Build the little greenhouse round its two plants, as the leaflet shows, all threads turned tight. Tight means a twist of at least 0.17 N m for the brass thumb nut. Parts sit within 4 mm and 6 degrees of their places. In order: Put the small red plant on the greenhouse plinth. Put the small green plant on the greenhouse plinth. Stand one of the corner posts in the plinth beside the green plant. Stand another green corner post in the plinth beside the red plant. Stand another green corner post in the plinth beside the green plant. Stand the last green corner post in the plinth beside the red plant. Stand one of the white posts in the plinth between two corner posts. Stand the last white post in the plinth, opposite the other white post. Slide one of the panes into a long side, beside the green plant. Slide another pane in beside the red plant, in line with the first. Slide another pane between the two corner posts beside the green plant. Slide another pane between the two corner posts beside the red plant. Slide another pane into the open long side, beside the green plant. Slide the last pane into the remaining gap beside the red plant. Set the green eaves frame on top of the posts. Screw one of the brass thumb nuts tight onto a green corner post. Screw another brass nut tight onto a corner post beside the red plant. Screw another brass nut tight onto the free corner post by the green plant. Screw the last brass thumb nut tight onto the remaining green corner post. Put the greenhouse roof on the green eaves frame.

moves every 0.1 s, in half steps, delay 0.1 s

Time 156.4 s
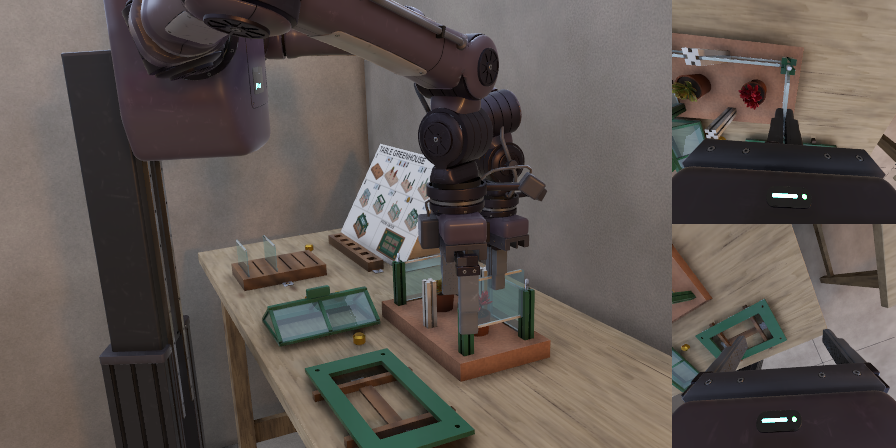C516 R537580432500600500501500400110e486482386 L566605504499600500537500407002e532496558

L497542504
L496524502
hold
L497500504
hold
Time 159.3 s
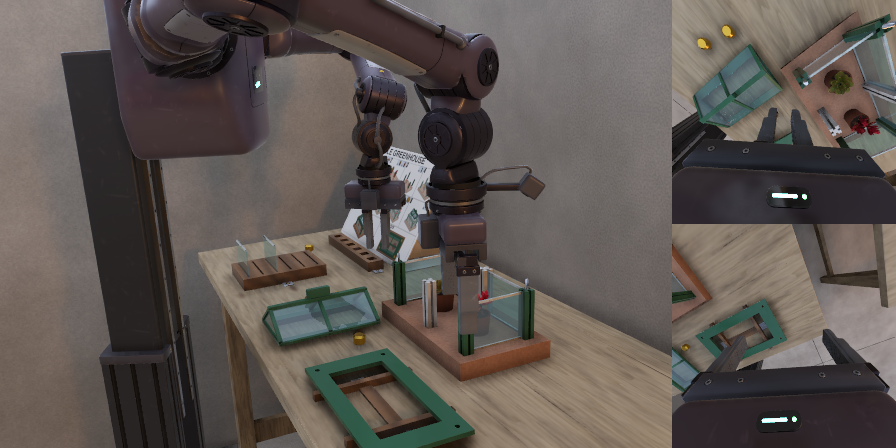C516 R537579432500600500501500400110e486481386 L513595554501600500596499473020e509493621

L414512594501472502500e374516590
L417510592500474500500
L419510591500474500500
L424508587500476500500
L427506585500478500500e320468516
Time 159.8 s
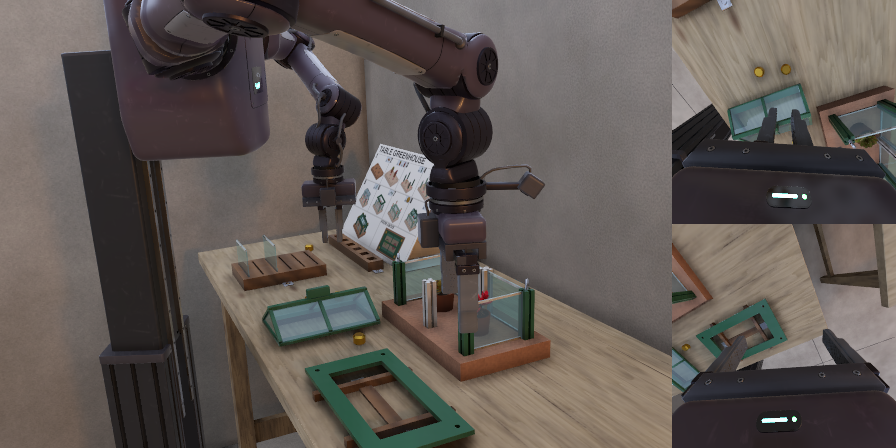C516 R536579432500600500501500400110e486482386 L491598579500600500600500498020e464493641

L427504590500478500500e330446492
L423504600503478501500e341438469
L422502603503478501500
L424500602500478500500
L425502604500478500500
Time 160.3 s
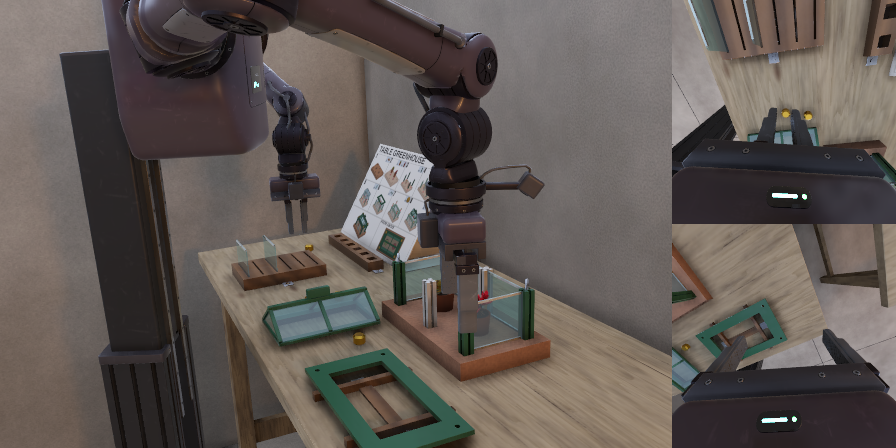C516 R536579432500600500501500400110e487481386 L470599607499600500598501520020e423476631

L426508606502478499500
L431518599502480499500e481468478
L439532591500484500500
L455548570500488500500
L476558538
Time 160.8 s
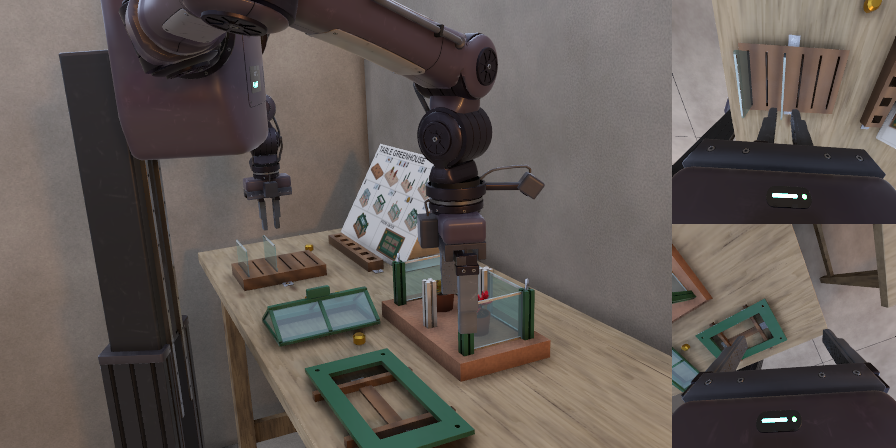C516 R536579432500600500501500400110e487481386 L453607632500600500593500536020e418471627

L492558515500498500500
L495550504
L497534499e512528512
Le504514505
L498500496
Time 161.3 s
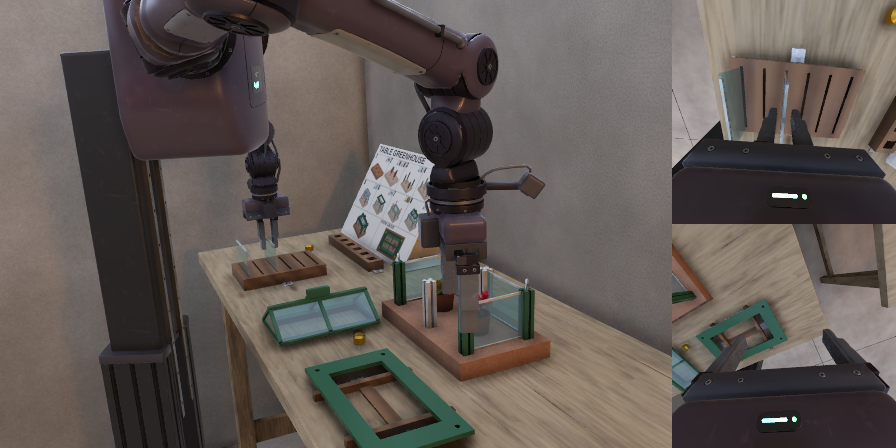C516 R537579432500600500501500400110e487481386 L453618634500600500593500537020e423479632

hold
hold
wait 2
L498500496
L500500496
hold
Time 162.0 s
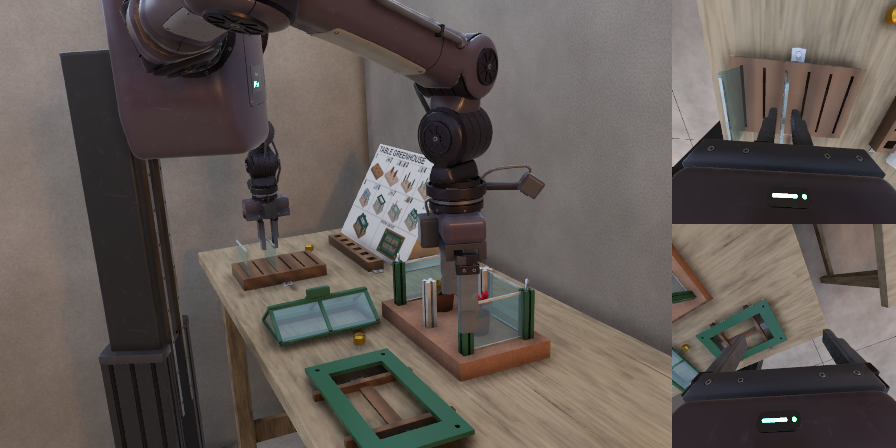C516 R537579432500600500501500400110e487481386 L452618634499600500593501537020e423479632

hold
hold
L497498499500500500480
hold
hold
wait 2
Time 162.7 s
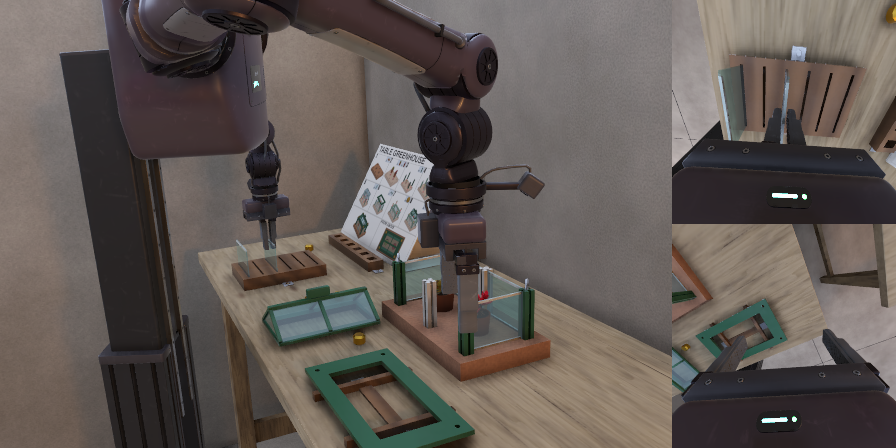C516 R536579432500600500501500400110e487481386 L453618634499600500593501537002e423479632

hold
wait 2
L499476498
L501450497
L513424494e468452471
L532406487e465448463
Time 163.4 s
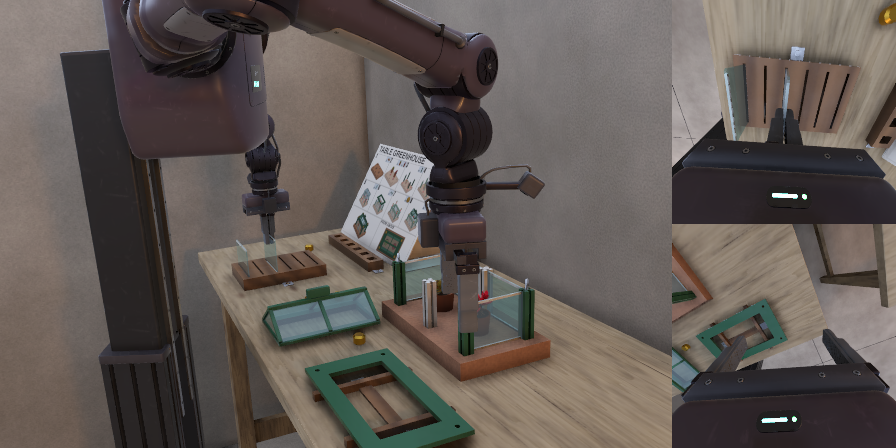C516 R537579432500600500501500400110e487481386 L453611634499600500593501537002e419472628

L557406475
L579418461
L592434448500500500500
L597448439e532520529
L595458429e546536540
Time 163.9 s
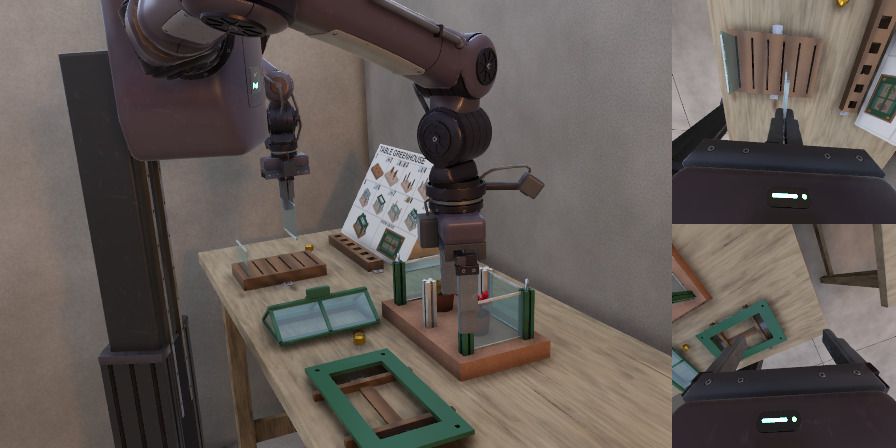C516 R537579432500600500501500400110e487482386 L473588623499600500593500537002e420468627

L589466421e567544548
L583474412e588550551
L581478404e612558549
L577482400e631564540
L574486399
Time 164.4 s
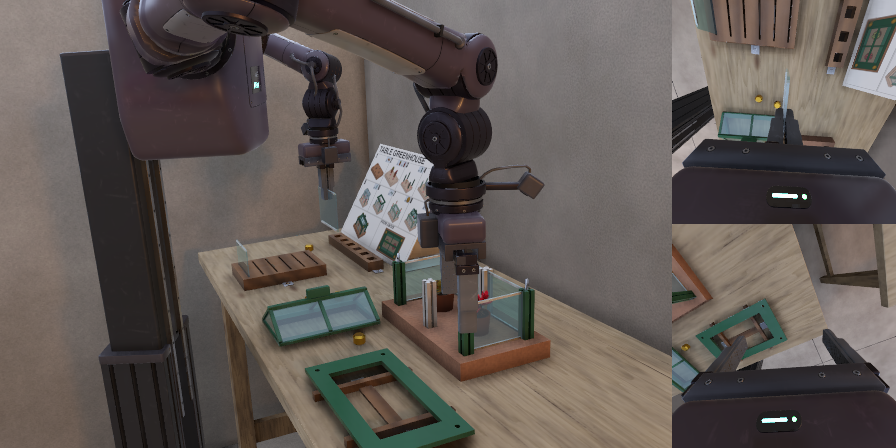C516 R536579432500600500501500400110e487482386 L497580600500600500593500537002e447483640

L570490396
L568492395
L558494402499500498500e645546465
L550496408e630516457
L550498408e628492444
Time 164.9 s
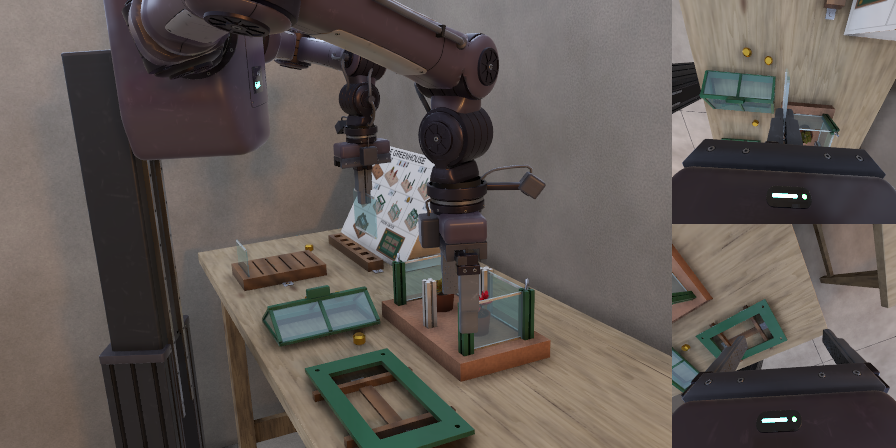C516 R537579432500600500501500400110e486482386 L516578572500600500593500537002e487496634

L554500399e632476424
L559504395e627462407
Re506500504 L559510395e612448394
L549516411e583456404
L532522441499500498500e549484435
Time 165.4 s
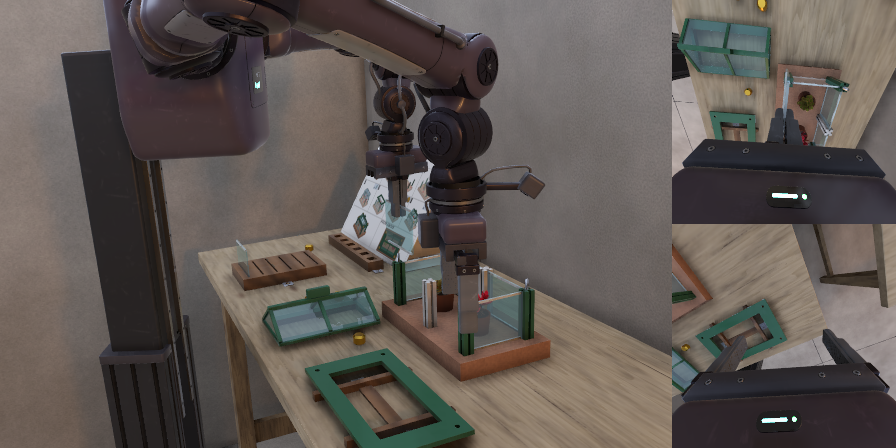C516 R537580432500600500501500400110e486482386 L532580545500600501593500537002e519486609

L511528477
L495530509
L489524523
L492512515
hold
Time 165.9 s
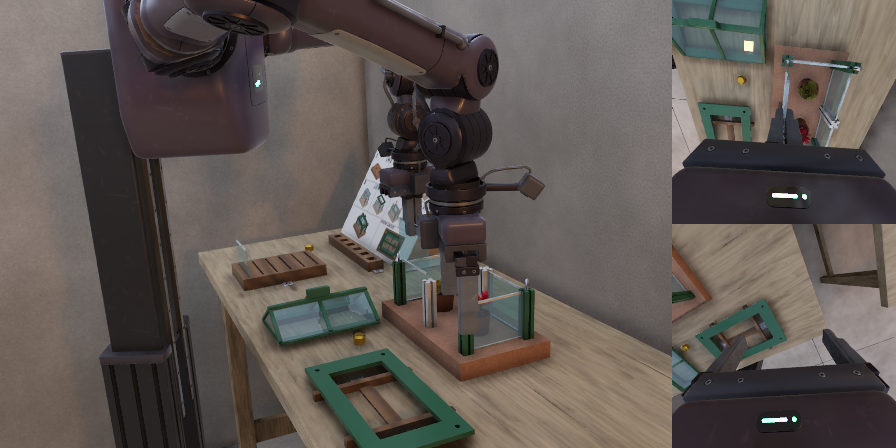C516 R536579432500600500501500400110e486481386 L534587542501600500593499537002e520488607

hold
hold
L498500501
L496504502
L495508504
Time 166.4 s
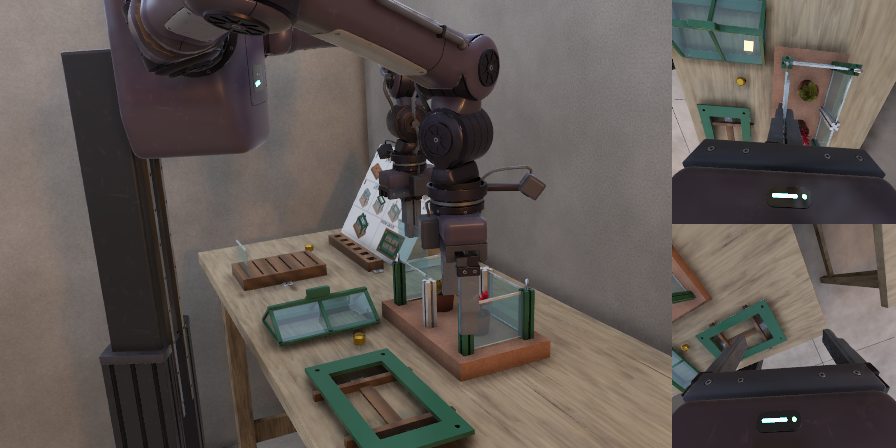C516 R537580432500600500501500400110e486481386 L534588541501600500593499537002e520489607

L497510504
L499510503
L498506501
hold
hold
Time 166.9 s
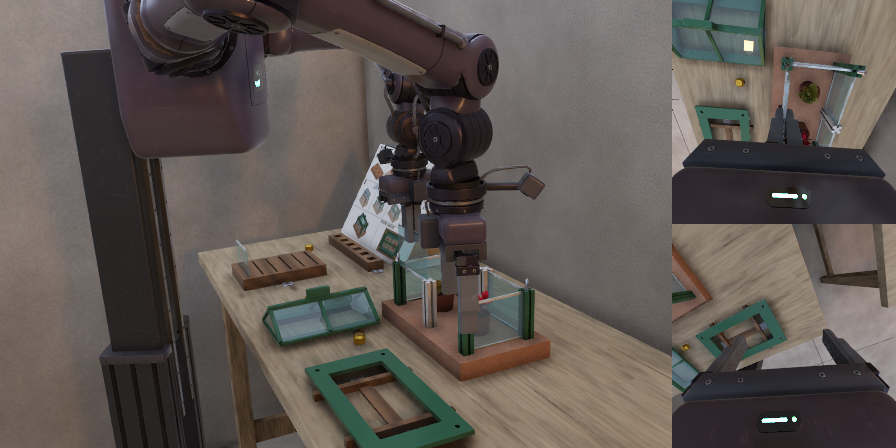C516 R537580432500600500501500400110e486481386 L534590542500600500593499537002e520490607

hold
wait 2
L497498504
L496498506
L497498504
hold
